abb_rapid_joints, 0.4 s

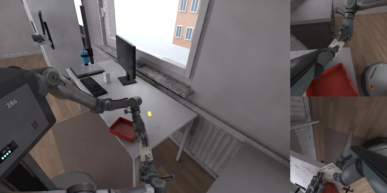R joints 51 -12 28 52 -82 78, 613 193 2, -39 92 0, 0 0 -100, 19, tips 18 39 148, 28 75 149, 8 75 149, -12 48 79, -26 46 71. L joints 13 33 107 59 -102 4, 484 330 39, -47 -18 -87, -83 44 35, 36, tips 66 -124 89, 32 -171 115, 5 -184 120, -21 -172 116, -47 -144 104. Torso joints 722. Camera 620 -275 812, -7 82 -57, 99 11 4
T_ROB_R: MoveAbsJ [51.1,-11.7,27.5,51.7,-81.8,78.2], vmax, fine, tool0;
T_ROB_R: g_MoveTo 18.5;
T_ROB_R: Set_thumb [18.2,38.7,148.1];
T_ROB_R: Set_index [28.1,74.6,149.2];
T_ROB_R: Set_middle [7.6,75.4,148.8];
T_ROB_R: Set_ring [-11.7,47.6,78.6];
T_ROB_R: Set_little [-25.7,46.5,70.6];
T_ROB_L: MoveAbsJ [12.9,32.7,106.6,58.6,-101.5,4.2], vmax, fine, tool0;
T_ROB_L: g_MoveTo 35.6;
T_ROB_L: Set_thumb [65.9,-123.7,88.7];
T_ROB_L: Set_index [32.0,-170.6,115.2];
T_ROB_L: Set_middle [5.0,-183.6,119.5];
T_ROB_L: Set_ring [-20.7,-172.5,116.4];
T_ROB_L: Set_little [-46.6,-144.1,104.4];
Set_torso [721.9];

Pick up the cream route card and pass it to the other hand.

T_ROB_R: MoveAbsJ [51.4,-12.0,26.8,51.6,-81.2,78.1], vmax, fine, tool0;
T_ROB_R: g_MoveTo 16.4;
T_ROB_R: Set_thumb [17.9,38.9,148.0];
T_ROB_R: Set_index [28.1,73.2,149.3];
T_ROB_R: Set_middle [7.5,72.4,148.8];
T_ROB_R: Set_ring [-11.7,47.7,79.2];
T_ROB_R: Set_little [-25.1,47.2,71.0];
T_ROB_L: MoveAbsJ [13.4,32.2,105.5,58.4,-103.0,4.1], vmax, fine, tool0;
T_ROB_L: g_MoveTo 34.5;
T_ROB_L: Set_thumb [66.0,-123.6,88.7];
T_ROB_L: Set_index [32.1,-170.6,115.2];
T_ROB_L: Set_middle [5.0,-181.5,121.6];
T_ROB_L: Set_ring [-20.7,-170.8,117.4];
T_ROB_L: Set_little [-47.5,-146.6,101.0];
